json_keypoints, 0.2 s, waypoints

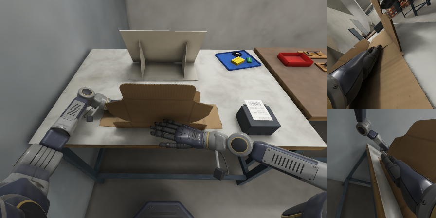R 356 -32 812, 17 47 -87, 29 82 50, 30, tips 56 104 74, 26 143 97, 4 153 102, -17 145 97, -38 124 84. L 543 161 730, 1 -40 -92, 0 92 -40, 30, tips 56 -104 74, 26 -143 97, 4 -153 102, -18 -145 97, -40 -123 85. Base. Head 0 50. Camera 108 -1 1326, 64 0 -76, 0 -100 0
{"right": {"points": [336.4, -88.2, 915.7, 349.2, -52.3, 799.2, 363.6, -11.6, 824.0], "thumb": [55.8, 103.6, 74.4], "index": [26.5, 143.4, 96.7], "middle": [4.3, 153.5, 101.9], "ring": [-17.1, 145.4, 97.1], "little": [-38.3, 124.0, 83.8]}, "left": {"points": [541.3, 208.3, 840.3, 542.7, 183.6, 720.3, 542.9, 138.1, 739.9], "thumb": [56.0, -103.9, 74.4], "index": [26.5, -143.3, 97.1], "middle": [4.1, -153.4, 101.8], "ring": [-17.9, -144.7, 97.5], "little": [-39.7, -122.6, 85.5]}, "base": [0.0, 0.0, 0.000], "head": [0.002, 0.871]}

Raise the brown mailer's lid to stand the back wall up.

{"right": {"points": [423.5, -79.7, 911.5, 426.5, -67.2, 789.6, 438.5, -21.9, 804.5], "thumb": [55.9, 103.6, 74.4], "index": [26.3, 143.1, 97.0], "middle": [4.2, 153.4, 102.0], "ring": [-18.0, 144.5, 97.7], "little": [-42.3, 124.0, 83.8]}, "left": {"points": [541.3, 205.8, 834.2, 541.7, 179.7, 715.7, 542.1, 146.6, 728.3], "thumb": [55.8, -103.8, 74.6], "index": [26.5, -136.6, 104.1], "middle": [4.2, -143.6, 111.6], "ring": [-17.6, -142.3, 99.8], "little": [-39.8, -123.2, 85.4]}, "base": [0.4, -0.1, 0.000], "head": [0.004, 0.858]}
